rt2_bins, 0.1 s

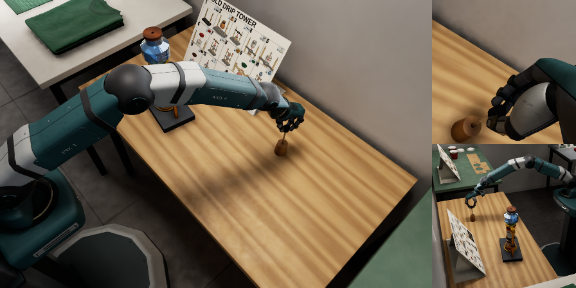R 759 -248 137, 0 0 -100, 94 -35 0, 13, tips 16 31 124, 24 59 125, 7 59 125. Base. Camera 155 -549 966, 39 41 -82, 72 -69 0

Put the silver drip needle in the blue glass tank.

0 128 128 137 128 128 128 255 128 128 128 128 128 128 128 128 128 128 128 128
